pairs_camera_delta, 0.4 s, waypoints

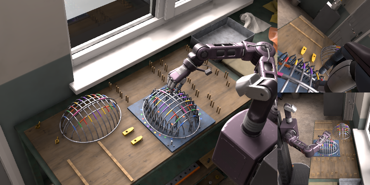R 152 -5 1514, -20 76 62, -82 22 -53, 6, tips 13 26 104, 13 53 106, 5 36 62, -9 34 56, -18 33 50. Base. Camera 1269, 3 -68 -73

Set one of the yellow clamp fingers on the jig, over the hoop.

position x=+4 y=-66 z=-70 grip=+1 thumb thumb_x=+0 thumb_y=+0 thumb_z=+0 index index_x=+0 index_y=+1 index_z=-1 middle middle_x=+0 middle_y=+0 middle_z=+0 ring ring_x=+0 ring_y=+0 ring_z=+0 little little_x=+1 little_y=+0 little_z=-1 | base forward=+0 left=+0 turn_left=+0.0
